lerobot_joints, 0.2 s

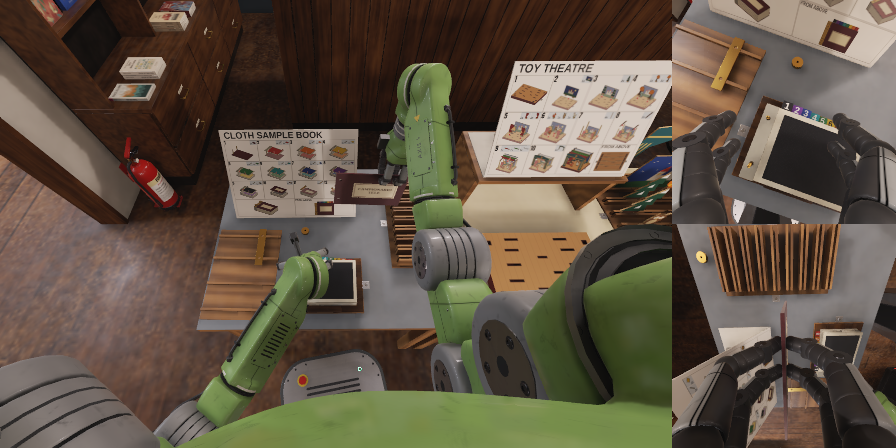R joints 7 -5 83 36 124 150 -57, 534 -227 1085, 2 9 -100, -99 17 0, 0, tips 19 -7 145, 18 8 146, -18 8 146, -18 -7 146. L joints -42 -38 49 90 130 97 -68, 403 22 922, 48 3 -88, 15 -99 5, 108, tips 18 62 147, 18 -62 147, -18 -61 147, -18 62 147. Torso joints 823. Base. Head -10 60. Camera 98 -12 1653, 49 -9 -87, -17 -98 0
{"right_j1.pos": 6.7, "right_j2.pos": -4.7, "right_j3.pos": 83.3, "right_j4.pos": 35.8, "right_j5.pos": 123.8, "right_j6.pos": 150.2, "right_j7.pos": -56.7, "right_grip.pos": 0, "right_thumb_x.pos": 18.7, "right_thumb_y.pos": -6.8, "right_thumb_z.pos": 145.2, "right_index_x.pos": 18.4, "right_index_y.pos": 7.9, "right_index_z.pos": 145.7, "right_middle_x.pos": -18.4, "right_middle_y.pos": 7.7, "right_middle_z.pos": 146.1, "right_ring_x.pos": -18.4, "right_ring_y.pos": -6.7, "right_ring_z.pos": 146.0, "left_j1.pos": -42.2, "left_j2.pos": -37.7, "left_j3.pos": 48.9, "left_j4.pos": 90.1, "left_j5.pos": 130.1, "left_j6.pos": 96.9, "left_j7.pos": -68.4, "left_grip.pos": 86, "left_thumb_x.pos": 18.5, "left_thumb_y.pos": 62.4, "left_thumb_z.pos": 147.1, "left_index_x.pos": 18.4, "left_index_y.pos": -61.7, "left_index_z.pos": 147.3, "left_middle_x.pos": -18.4, "left_middle_y.pos": -60.8, "left_middle_z.pos": 147.5, "left_ring_x.pos": -18.4, "left_ring_y.pos": 61.9, "left_ring_z.pos": 147.0, "t1.pos": 823.1, "forward.pos": 0.0, "left.pos": 0.0, "turn_left.pos": 0.0, "pan.pos": -10.0, "tilt.pos": 59.9}

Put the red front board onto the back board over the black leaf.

{"right_j1.pos": 8.3, "right_j2.pos": -13.7, "right_j3.pos": 81.7, "right_j4.pos": 45.4, "right_j5.pos": 134.5, "right_j6.pos": 147.0, "right_j7.pos": -52.7, "right_grip.pos": 0, "right_thumb_x.pos": 18.7, "right_thumb_y.pos": 3.7, "right_thumb_z.pos": 140.3, "right_index_x.pos": 18.4, "right_index_y.pos": -9.0, "right_index_z.pos": 137.1, "right_middle_x.pos": -18.4, "right_middle_y.pos": -12.2, "right_middle_z.pos": 135.2, "right_ring_x.pos": -18.4, "right_ring_y.pos": 10.7, "right_ring_z.pos": 136.7, "left_j1.pos": -49.6, "left_j2.pos": -40.4, "left_j3.pos": 45.0, "left_j4.pos": 94.5, "left_j5.pos": 123.0, "left_j6.pos": 85.1, "left_j7.pos": -44.6, "left_grip.pos": 100, "left_thumb_x.pos": 18.5, "left_thumb_y.pos": 77.2, "left_thumb_z.pos": 144.6, "left_index_x.pos": 18.4, "left_index_y.pos": -79.3, "left_index_z.pos": 143.8, "left_middle_x.pos": -18.4, "left_middle_y.pos": -78.4, "left_middle_z.pos": 144.0, "left_ring_x.pos": -18.4, "left_ring_y.pos": 79.4, "left_ring_z.pos": 143.5, "t1.pos": 818.5, "forward.pos": 0.0, "left.pos": 0.1, "turn_left.pos": 0.0, "pan.pos": -10.0, "tilt.pos": 59.9}
